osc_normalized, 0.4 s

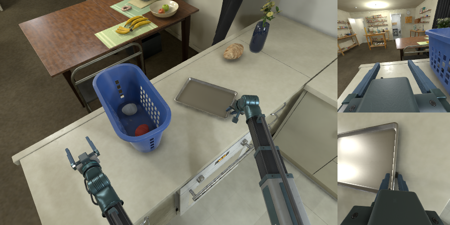R 644 -587 23, 44 -20 -88, -86 -39 -34, 22. L 861 169 191, 99 0 -17, 0 -100 -1, 80. Camera 255 103 965, 51 -35 -79, -61 -79 -4

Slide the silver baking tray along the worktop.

[0.000, 0.000, 0.000, 0.000, 0.000, 0.000, 0.99, 0.000, 0.000, 0.000, 0.000, 0.000, 0.000, -1.00]
